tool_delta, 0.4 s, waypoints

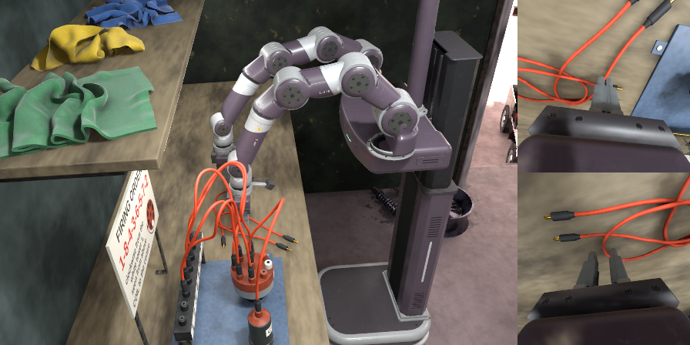R -168 951 1287, 0 100 -1, -7 -1 -100, 23. L -103 950 1055, -1 100 0, 2 0 -100, 1. Base. Camera 1831, -3 58 81, 100 6 0

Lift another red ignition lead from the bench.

R500500507501500502500 L500501508500500500504 B500500500
